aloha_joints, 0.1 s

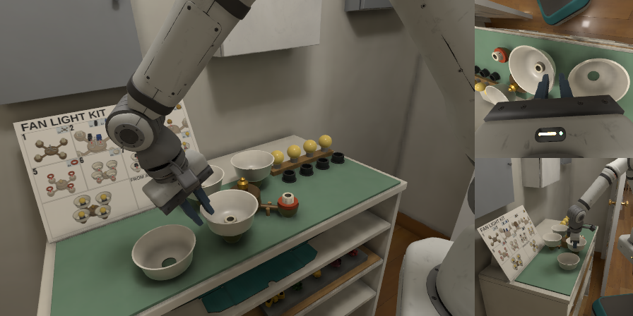R joints -15 28 108 -20 58 46, 518 57 108, -13 -33 -93, 29 89 -36, 20. Torso joints 491. Base. Camera 216 378 429, 49 -76 -43, -85 -52 -7
[-0.264, 0.488, 1.887, -0.344, 1.020, 0.801, 0.18, 0.491, 0.000, 0.000, 0.000]

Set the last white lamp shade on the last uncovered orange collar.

[-0.318, 0.514, 1.773, -0.309, 1.110, 0.802, 0.18, 0.491, 0.000, 0.000, 0.000]
